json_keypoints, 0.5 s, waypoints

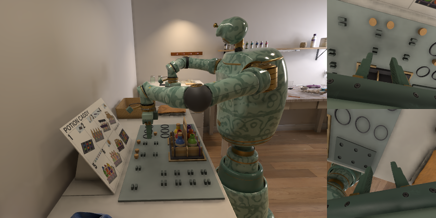R 398 -211 183, -1 0 -100, 57 -82 0, 42. L 536 156 117, -1 0 -100, -1 -100 0, 40. Base. Camera 470 970 496, -1 -95 -30, -100 1 -3
{"right": {"points": [399.1, -211.2, 303.1, 380.9, -185.6, 183.2, 415.9, -236.3, 182.9]}, "left": {"points": [537.3, 156.7, 236.6, 535.2, 126.3, 116.7, 535.8, 186.3, 116.5]}, "base": [0.0, 0.0, 0.000]}

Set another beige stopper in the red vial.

{"right": {"points": [399.2, -211.3, 303.0, 380.9, -185.6, 183.2, 415.9, -236.3, 182.8]}, "left": {"points": [604.3, 147.4, 177.4, 604.0, 117.0, 57.5, 604.5, 177.0, 57.3]}, "base": [0.2, -0.1, 0.000]}
